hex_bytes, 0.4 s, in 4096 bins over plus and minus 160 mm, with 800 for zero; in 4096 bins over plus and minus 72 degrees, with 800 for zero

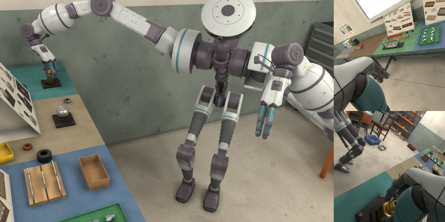R -604 808 1654, 1 100 1, 74 0 -67, 35, tips 21 29 154, 34 84 155, 9 85 155. L 396 594 949, 0 100 0, 34 0 94, 119, tips 21 14 152, 30 -130 154, 6 -130 154. Base. Camera 1675, 4 52 85, 100 -8 0

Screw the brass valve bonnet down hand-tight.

7F68038078047FDB1CD9380D88F7D87FC7AC7F07F77AF7E6800800800800800800000800800800800800800800800800800800800
